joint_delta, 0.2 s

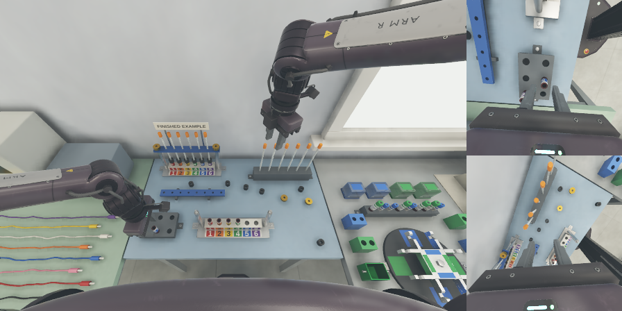R joints 127 21 -130 96 -61 31 -140, 515 -124 1162, 0 1 -100, -86 -50 0, 38. L joints 88 67 -123 121 -59 -18 -131, 331 280 937, 0 0 -100, -100 0 0, 32. Torso joints 879. Base. Head 0 52. Camera 131 1 1583, 61 0 -79, 0 -100 0

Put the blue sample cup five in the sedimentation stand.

R500500500499500500500500 L488492497490513496495500 B500500500
